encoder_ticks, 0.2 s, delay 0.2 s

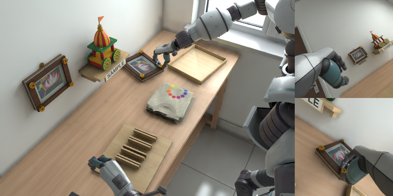R joints 104 60 -112 98 38 -40 71, 767 -360 50, 6 0 -100, 100 -3 6, 14, tips 21 42 153, 34 75 154, 9 76 154. L joints 123 112 -130 129 -81 -20 150, 533 472 248, 75 -15 -64, -63 13 -77, 24, tips 21 -35 153, 30 -80 155, 6 -80 155. Torso joints 490. Base. Camera 115 820 1112, 38 -60 -71, -85 -53 -1
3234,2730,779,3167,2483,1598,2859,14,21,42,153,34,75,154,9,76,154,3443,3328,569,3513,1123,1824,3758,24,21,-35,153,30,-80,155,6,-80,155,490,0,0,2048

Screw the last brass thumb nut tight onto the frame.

3203,2711,821,3183,2434,1456,3012,0,25,67,144,32,63,150,8,64,149,3443,3328,570,3514,1124,1824,3757,24,21,-35,153,30,-80,154,6,-80,155,490,0,0,2048
